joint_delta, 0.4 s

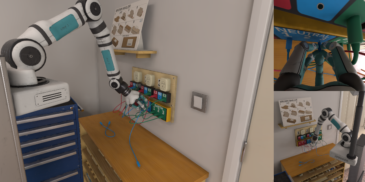R joints 6 50 111 61 -32 88, 640 -176 199, 47 -52 -71, -87 -42 -26, 17, tips 0 -18 147, 17 -5 147, 4 10 144, 12 -17 93, -9 1 144. Torso joints 942. Camera -250 -697 593, 81 53 -26, 55 -84 2

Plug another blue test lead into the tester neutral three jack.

R508507467514513469487t500500500i500500500m491486490r500500500l517504489
